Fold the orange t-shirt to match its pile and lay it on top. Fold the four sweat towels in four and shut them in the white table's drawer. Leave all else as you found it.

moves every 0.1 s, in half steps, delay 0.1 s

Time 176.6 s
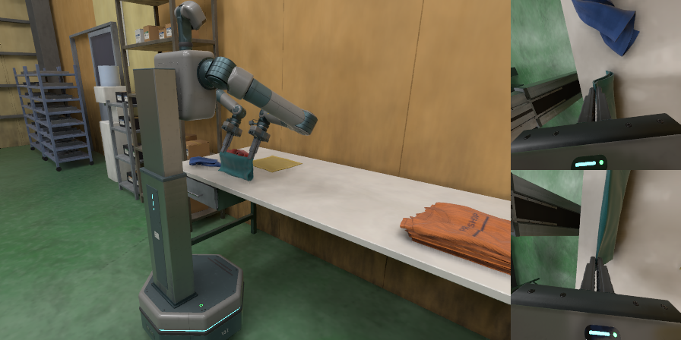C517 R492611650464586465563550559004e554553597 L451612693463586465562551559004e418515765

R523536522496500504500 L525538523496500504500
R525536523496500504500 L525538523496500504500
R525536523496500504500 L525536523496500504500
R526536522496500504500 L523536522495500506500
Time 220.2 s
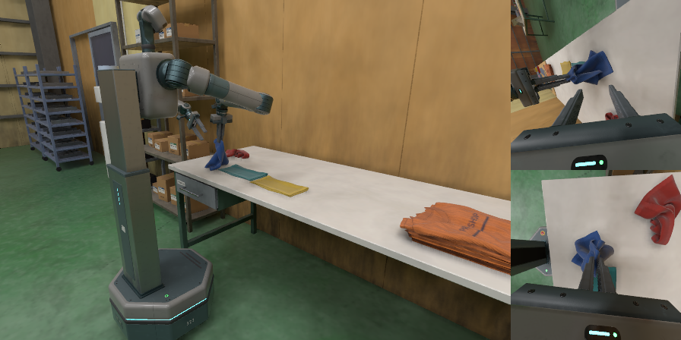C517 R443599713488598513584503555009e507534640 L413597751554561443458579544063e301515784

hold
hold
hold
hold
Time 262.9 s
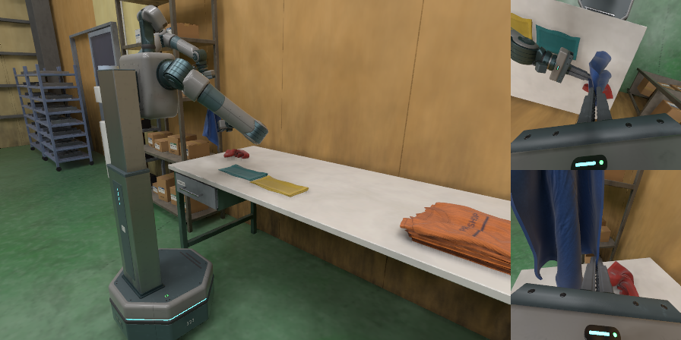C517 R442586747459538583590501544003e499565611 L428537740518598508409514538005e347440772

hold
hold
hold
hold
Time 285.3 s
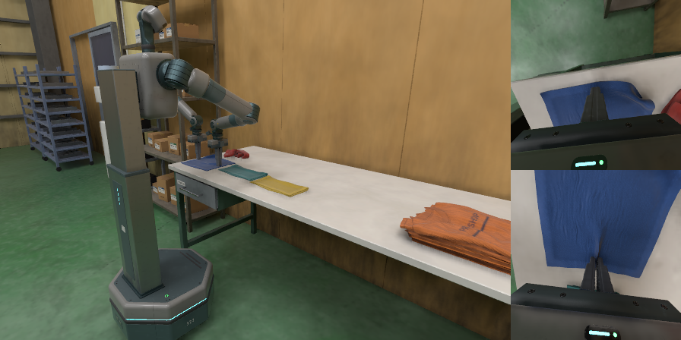C517 R440640718500600500572500569004e491548655 L400640759500600500572501570000e339520788

hold
L499504499
R498502496500500500490
L500502497
R498504496
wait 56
R498494496 L499492499
R498486496 L499484499500500500526
R498476496 L501480499
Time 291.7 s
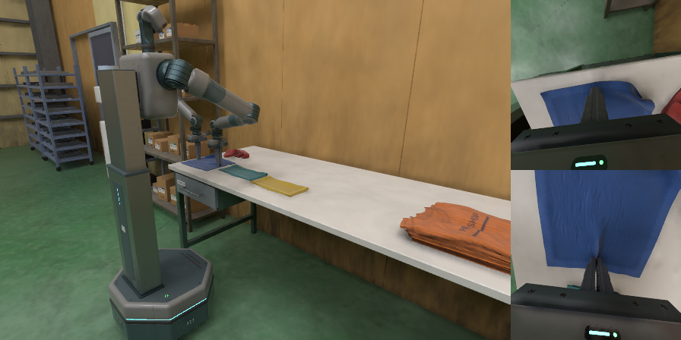C517 R440639718500600500572500569004e491548654 L399639759499600499572501570009e339520788

R500470497 L503480500500500500540
R501468496 L504486498500500500528
R501470496
R500476497
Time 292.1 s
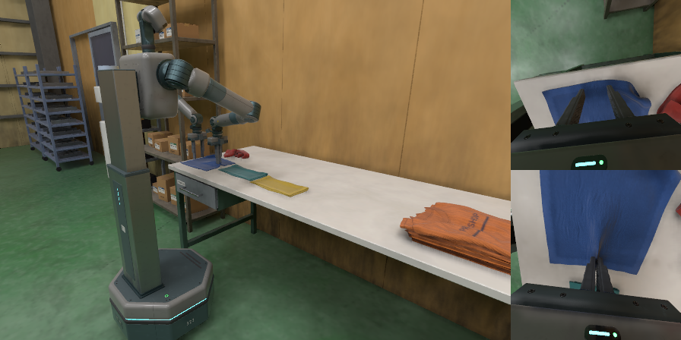C517 R440634717500600500572500569004e493545655 L400637759499600499572501570054e339518789

R501482499
R500488497
hold
R500496497
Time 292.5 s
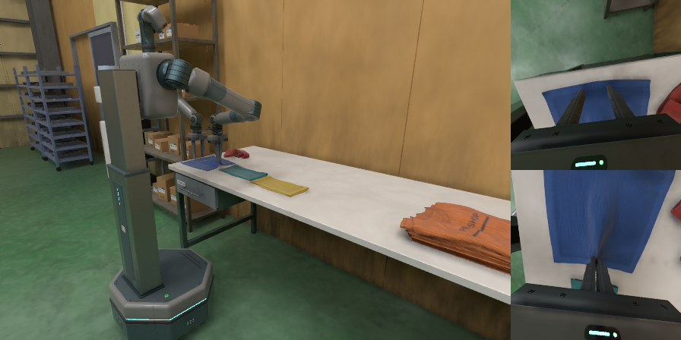C517 R440632718500600500572500569004e493544655 L400637759499600499572501570054e339518789

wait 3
L500500497
L500506497
L500512497
L500516497
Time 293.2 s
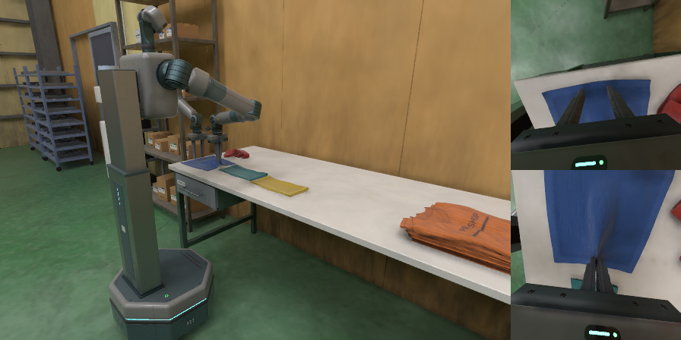C517 R440632718500600500572500569004e493544655 L400637759499600499572501570054e339519789

L500516497
L500512497
L498508496
hold
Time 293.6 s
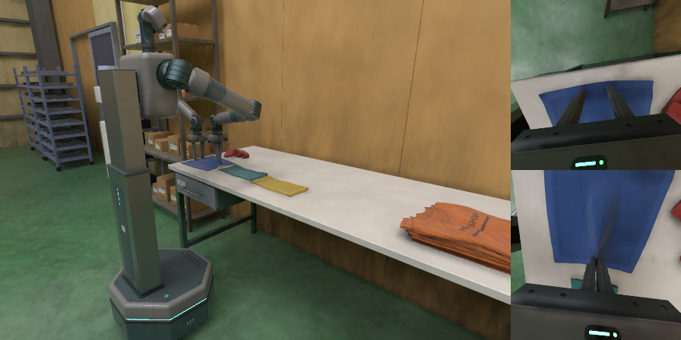C517 R440632718500600500572500569004e493544655 L400640759499600499572501570054e340520788

hold
hold
L498502496
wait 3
L498504496500500500492
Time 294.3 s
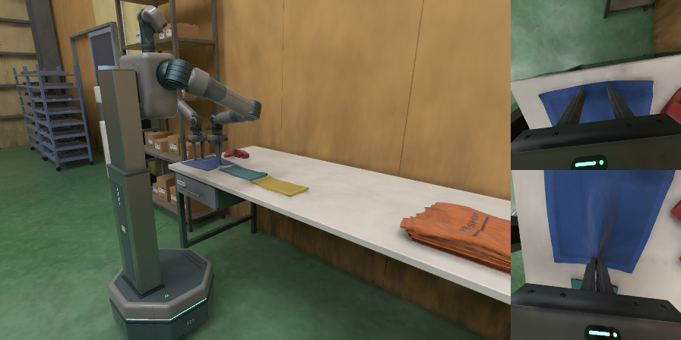C517 R440632718500600500572500569004e493544655 L400640759500600500572501570054e340520788

hold
L497502497
hold
L497504497500500500495
hold
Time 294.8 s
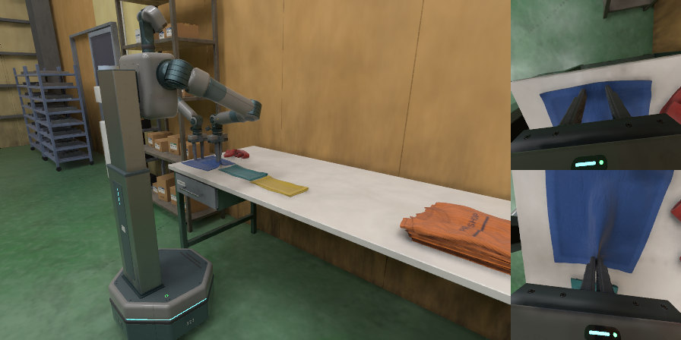C517 R440632718500600500572500569004e493544655 L400640759500600500572500570046e339521788

L497502497500500500494
hold
L497502497500500503494
L497504497
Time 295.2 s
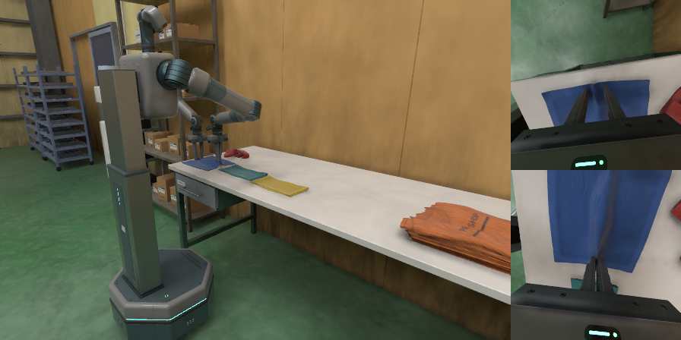C517 R440632718500600500572500569004e493544655 L400640759500600500572500570036e339521788

L497504497501500501495
L497502497500500500500
L497502497500500500494
hold
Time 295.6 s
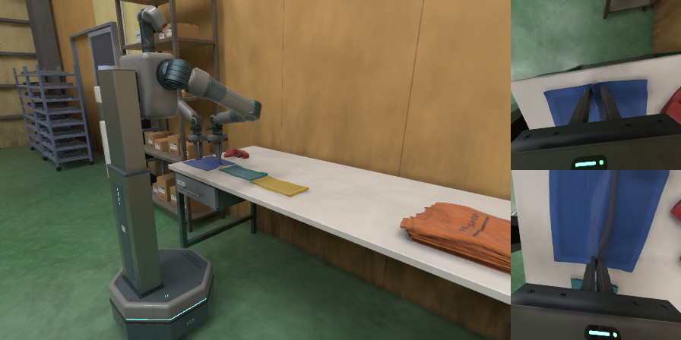C517 R440632718500600500572500569004e493544655 L400640759500600500572500570020e340521788

L498504496500500500494
hold
L498504496500500500494
hold
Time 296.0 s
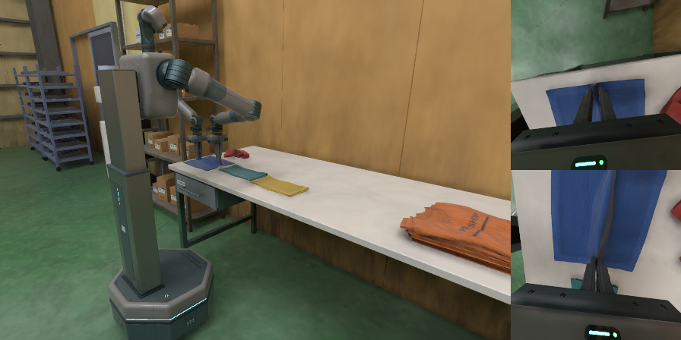C517 R440632718500600500572500569004e493544655 L400640759500600500572500570010e340521788

L497502497500500500495
L497502497500500500495
hold
L499504499
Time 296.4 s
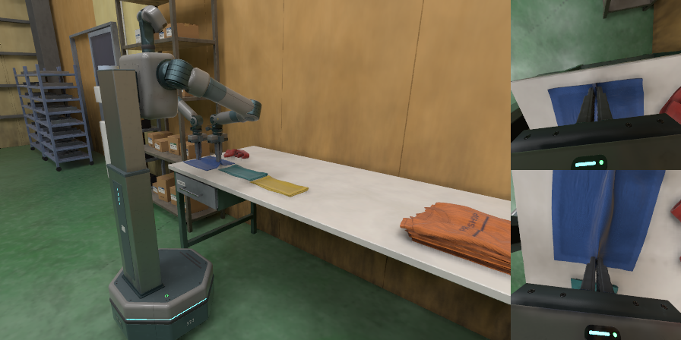C517 R440632718500600500572500569004e493544655 L400640759500600500572500570007e339521788

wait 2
R500496497 L499498499
R500494497 L499490499
L499480499
L499470499501502501500
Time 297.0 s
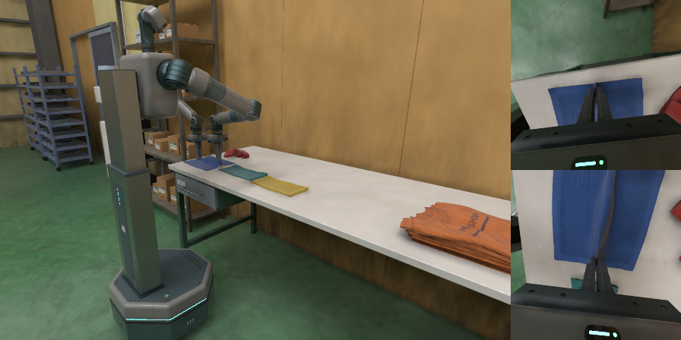C517 R440632718500600500572500569004e493544655 L400638759500600500572500569007e339520788

R500492497501502501500 L500456497
R498484496 L498446496499502501500
R497470494497502506500 L498440496496502504500
R496460493492500509500 L496438493492500509500
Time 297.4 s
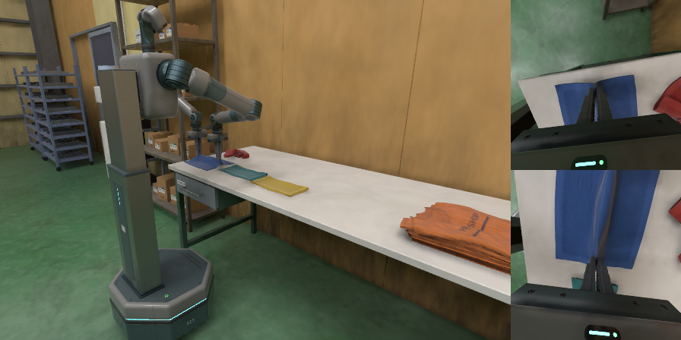C517 R440630717500600500573500569004e494543654 L400632759500600500573501569007e338517789

R493450493489500512500 L494438492489500512500
R490444490488500513500 L491438489486500515500e510460504
R487442485488500513500 L488438486486500515500e510458504
R484440482488500513500 L484440482489500514500e509464503
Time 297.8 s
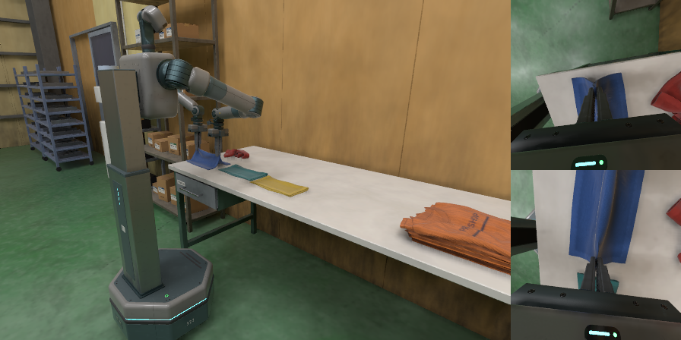C517 R439622716493600494572509568004e495540655 L399622758493600493572510568007e337510790

R480444478488500513500 L480442478490500513500
R477444475488500513500 L477444475489500512500
R472448471488500513500 L474448472489500512500
R469450468488500513500 L469452468488500513500
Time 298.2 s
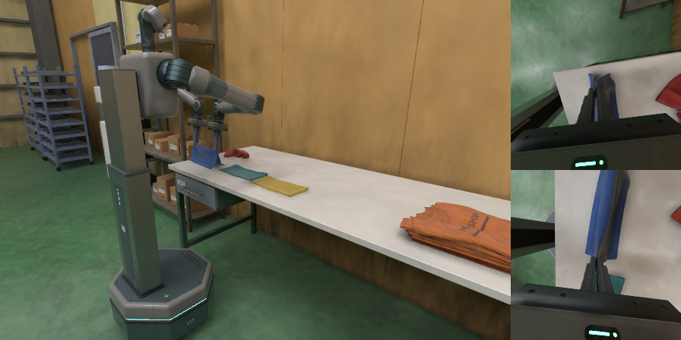C517 R435612713486598488571519567004e497536655 L396612755486598487571519567007e336504790

R465456464488500513500 L465456464488500513500
R463462460488500513500 L462462462486500515500
R459470456488500513500 L458468457488500513500
R456476456488500513500 L456476456489500514500e496492502
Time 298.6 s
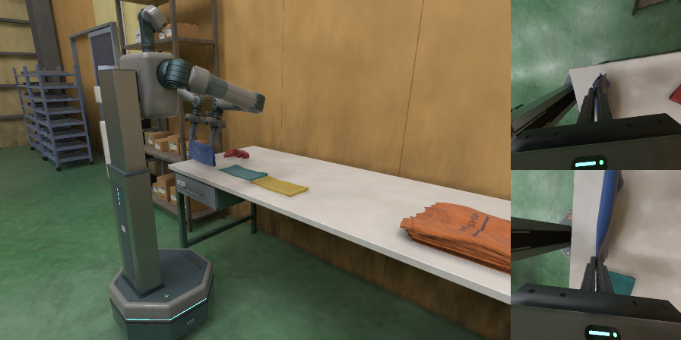C517 R429605707478595480569530565004e498534655 L389604749478595479569531565007e334501790

R459484459489500512500 L461482460492500512500e500494500
R466488466492500509500 L466488466492500509500
R480492478 L480492478495500506500
R490496488497500503500
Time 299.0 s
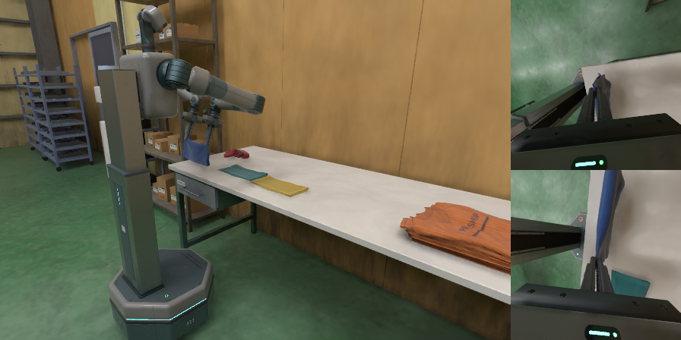C517 R423602701473593475568537564004e498536654 L383602743473593475567537564007e332501790

hold
hold
hold
hold
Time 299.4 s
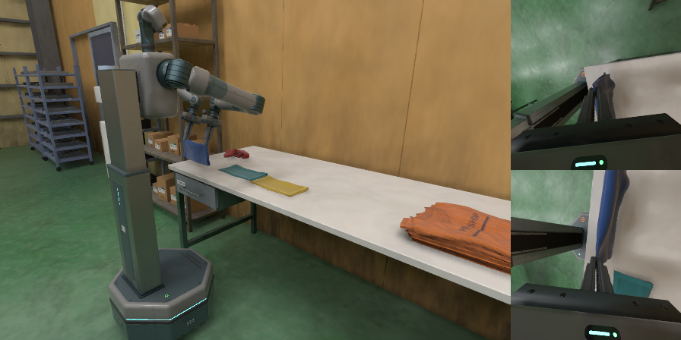C517 R422602701472593475568537564004e497536654 L383602743472593474567538564007e333501790

hold
R507506504499498501500 L506506503499500501500
R514514511496498502500 L513514510
R522522518494500503500 L523524516497500503500
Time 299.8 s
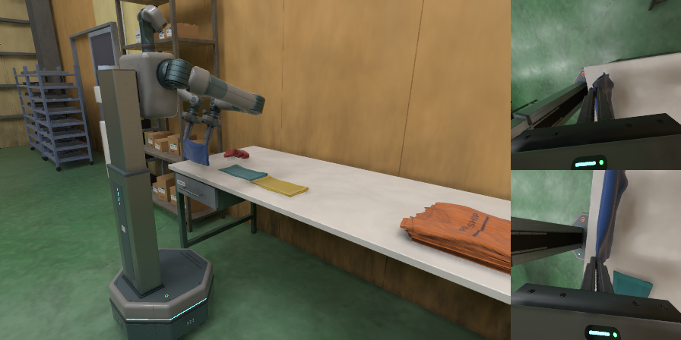C517 R423603701472593474567538564004e497536655 L383603743472592474567538563007e333501790

R526528522495500506500 L528528520496500504500
R528530523495500506500 L528530523496500504500
R528532523 L528532523496500504500
R526532522497500503500 L528532523496500504500
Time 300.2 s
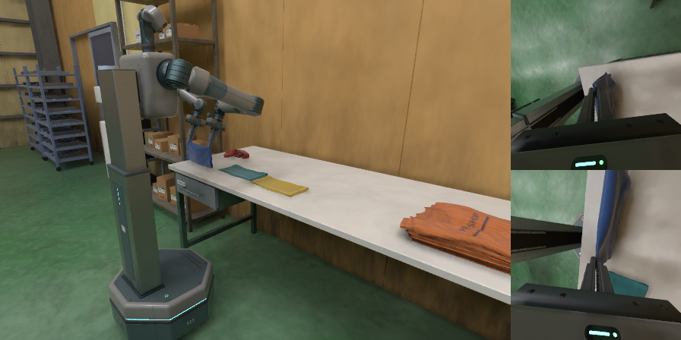C517 R427608705470591471566542562004e496538655 L388608747470591472566542562007e338504790

R526534522497500503500 L526534522
R526536522497500503500 L528534523497500503500
R528536523497500503500 L526536522
R526536522497500503500 L526536522497500503500e539522493
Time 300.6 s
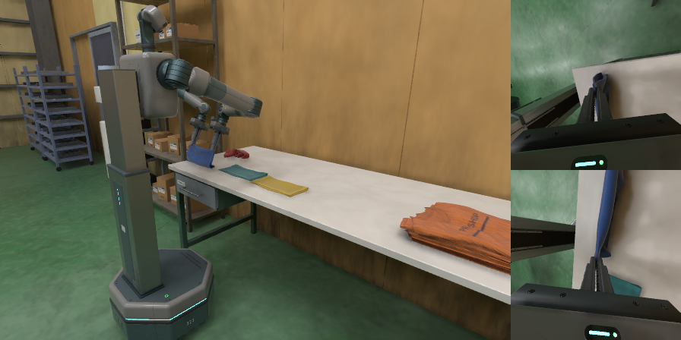C517 R432614710468590469565545562004e494540656 L392614752467589469565545561007e343508790

R526536522 L526536522
R525536523499500504500 L526534522497500503500
R526536522 L526534522
R526534522497500503500 L526534522499500501500
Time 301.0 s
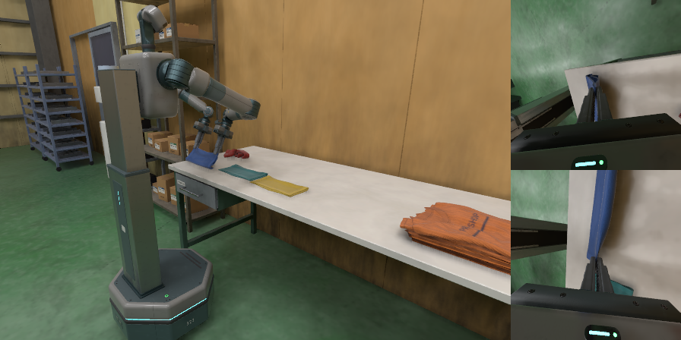C517 R436621714466588468564547561004e491543658 L397620756466588468564547560007e349512788

R526534522 L526536522499500501500
R525536523499500501500 L528536523499500501500
R528536523499500501500 L526536525
R528534523 L528534523500500503500
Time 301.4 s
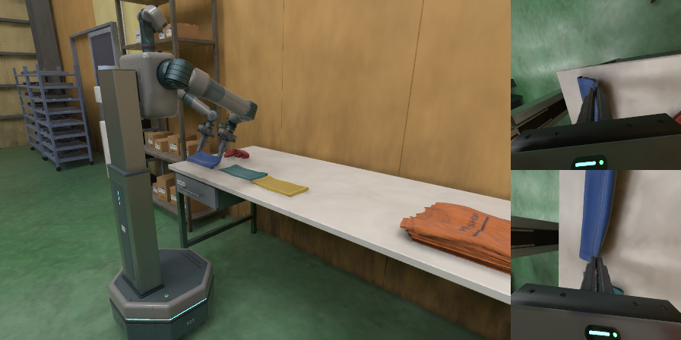C517 R441627718465587466563549560004e487545661 L401627760465587466564549560007e355517787

R528532523499500501500 L528532523
R528532523499500501500 L529532525499500501500
R528530523497500503500 L529530525499500501500
R526526522 L525526520497500503500e547528479
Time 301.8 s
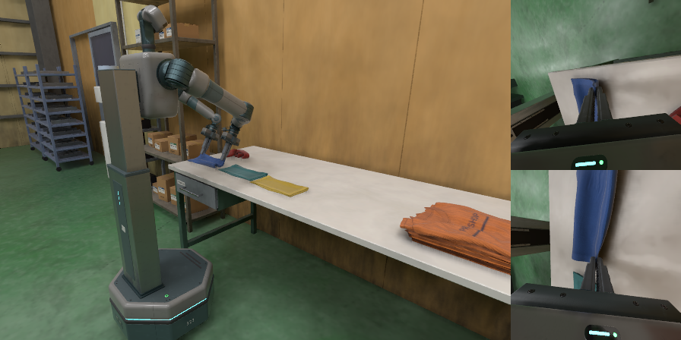C517 R446633723464586465563550560004e482547665 L406633765464587465563550559007e361523784

R522520518499500501500 L520518516
R513512510 L513510510
hold
hold
